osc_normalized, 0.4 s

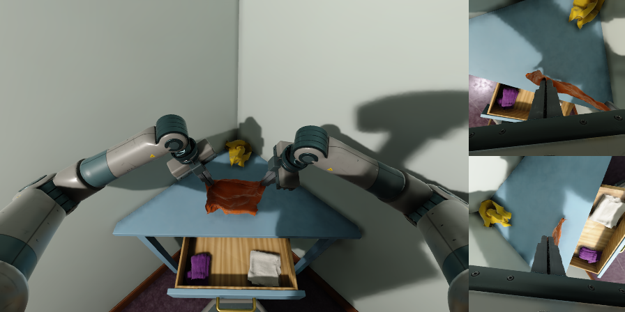R 515 -107 1029, 25 25 -94, -97 1 -25, 2. L 519 86 1027, 13 -23 -96, 50 -83 27, 2. Base. Head 0 49. Camera 134 0 1596, 66 0 -75, 0 -100 0

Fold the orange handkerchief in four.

[0.142, -0.006, -0.118, -0.002, 0.036, 0.001, 1.00, 0.146, -0.003, -0.116, 0.000, 0.024, -0.052, 1.00, 0.000, 0.000, 0.000, 0.000, 0.000]
